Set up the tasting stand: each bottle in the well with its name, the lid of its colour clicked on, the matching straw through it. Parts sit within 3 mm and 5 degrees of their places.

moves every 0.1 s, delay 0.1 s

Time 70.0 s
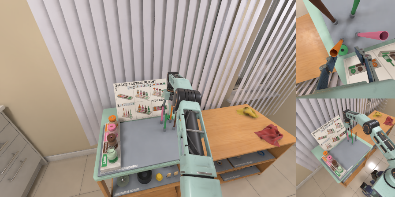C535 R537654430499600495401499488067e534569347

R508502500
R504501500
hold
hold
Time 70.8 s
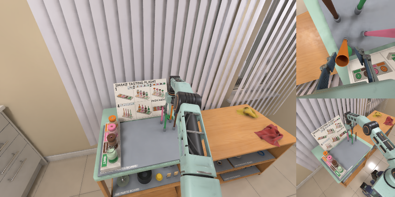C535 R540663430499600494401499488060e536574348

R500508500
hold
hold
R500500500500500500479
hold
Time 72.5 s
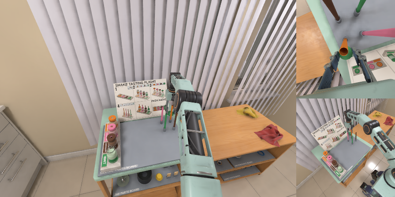C535 R541655430499600495401499488047e536571347

hold
R496500500
R491500500
R483498501
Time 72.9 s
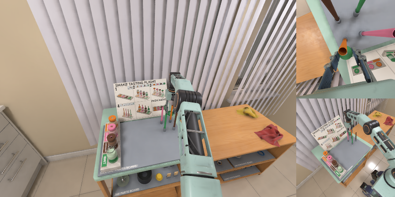C535 R540655430499600495401499488047e536571347

R477497500
R469495498
R462494496
R456491492
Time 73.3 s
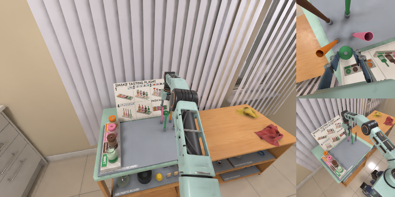C535 R530654430499600494401499488047e531569347

R453491486e483475491
R453488480e484469487
R454488475e483467483
R457487470e484466481
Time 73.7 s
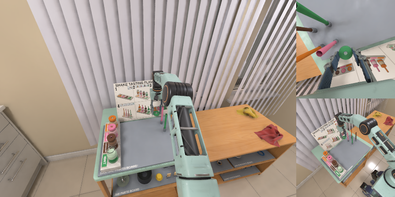C535 R507649422500600495401499488047e521555341

R460487466e486467479
R463487463e488467477
R466488460
R469487458499499500500
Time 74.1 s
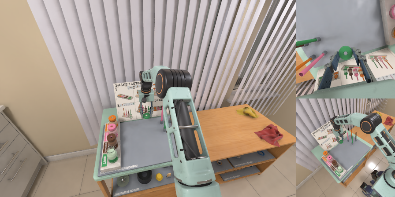C535 R492644409500600495401499488047e516543334

R471488457
R472488455
R473489455499499500500
R474489454
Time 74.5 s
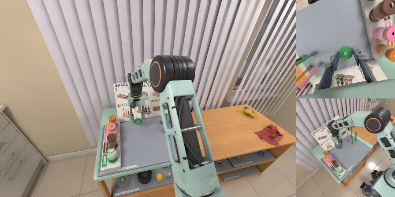C535 R479639390500600495401499488047e512530322

R474490453
R475491453499499500500
R475492454
R473494454
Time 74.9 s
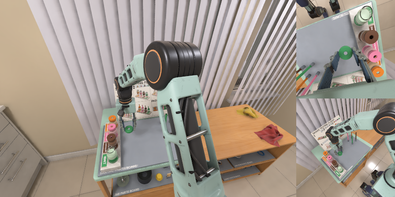C535 R468635370500600495401499486047e509521309

R471495455499499500500
R471497458
R473498465
R479500475
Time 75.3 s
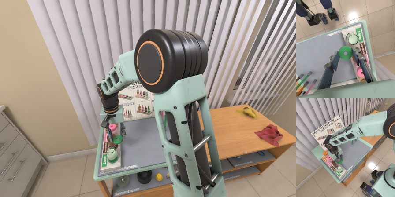C535 R455633348501600495401500485047e505516298

R485500484
R493500493
R498500499
hold
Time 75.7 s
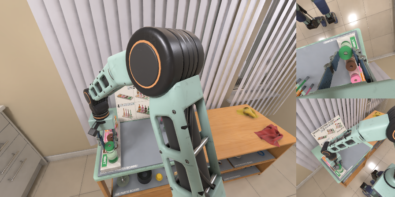C535 R449633342501600494401500485047e504515297

hold
R500508500
R500515500
R500514500
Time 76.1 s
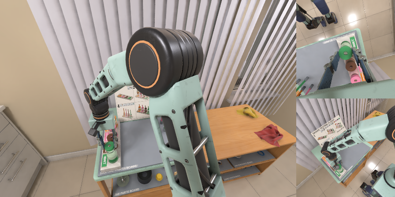C535 R449635342500600494401499485047e503516298

R500509500
R500507500
R500508500
R500508500
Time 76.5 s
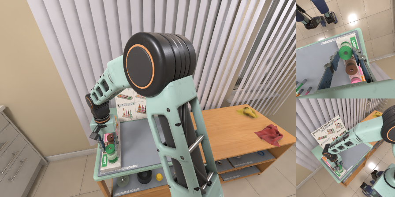C535 R449639342500600494401499485047e502517300

R500508500
R500507500
R500509500
hold
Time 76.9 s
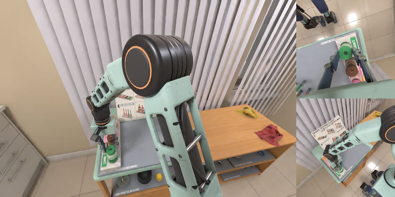C535 R449641343500600494401499485047e501518301

hold
R500501500
R501495499500500500500
R501494499
hold
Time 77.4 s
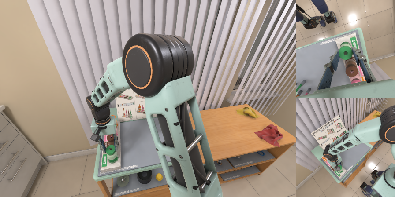C535 R450640342500600494401499485047e502517299

hold
hold
R500498500
R500500500
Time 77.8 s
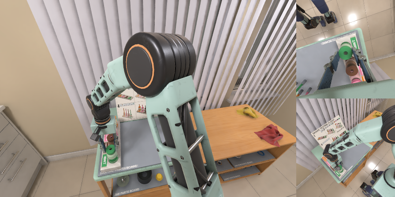C535 R449639342500600494401499485047e502517299

R500504500
R500506500500500500514
hold
hold
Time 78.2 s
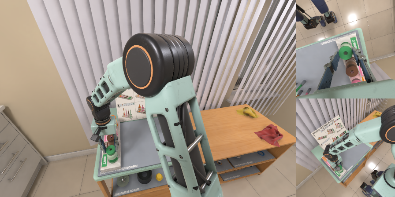C535 R449641342500600494401499485047e502517300

hold
hold
hold
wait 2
R502487501500500500472
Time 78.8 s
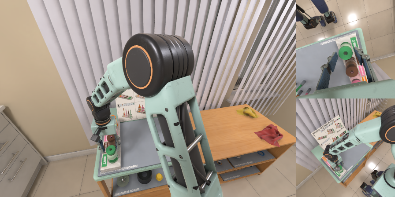C535 R449641342500600494401499485061e502518300

R507473505
R520470514
R533475523
R540481529501500500500
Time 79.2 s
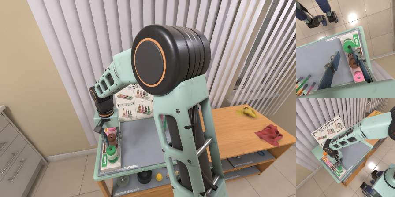C535 R457630348500600495401499485033e508514296

R542485530
R542488530
R544490531
R544491531501500500500
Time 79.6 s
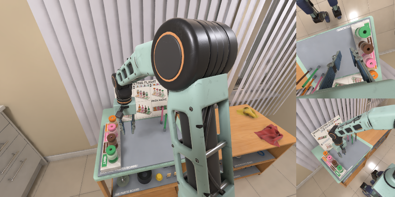C535 R474624360499600496401499485033e513513296

R543492530
R543493531501500499500
R544494532502500499500
R545495531
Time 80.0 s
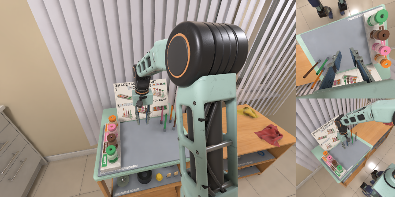C535 R495620375499600497401499485033e520514300

R544496530
R543497531501500500500
R543498531
R540500529
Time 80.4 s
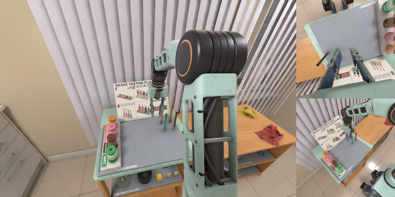C535 R512619387499600498401498485033e524517306

R535503525502500499500
R525505518e512509511
R516505511e509506508
R507504505
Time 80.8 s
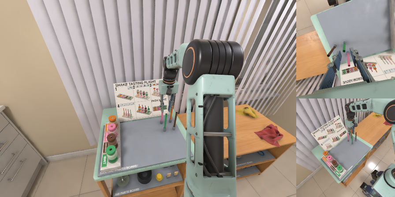C535 R526620397499600500401499485033e530522314

hold
hold
hold
R500511500
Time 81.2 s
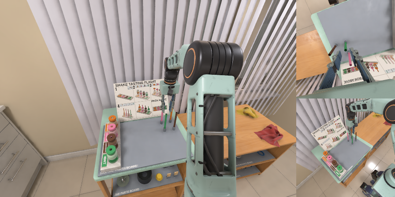C535 R526621397499600500401499485033e530522314

R500523500
R500533500
R500536500500500500487
R500531500
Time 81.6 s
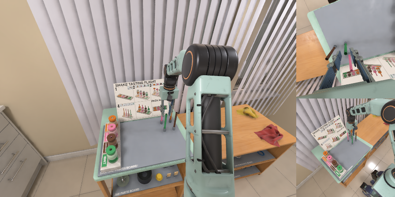C535 R526632397500600500401499485033e530524317

R500521501
R500510500
hold
hold
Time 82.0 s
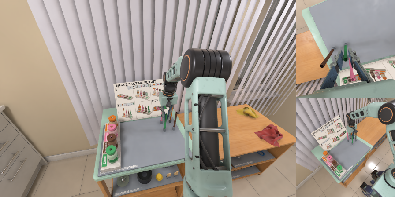C535 R526640397500600500401499485020e530527320

R500499500500500500479
hold
hold
hold
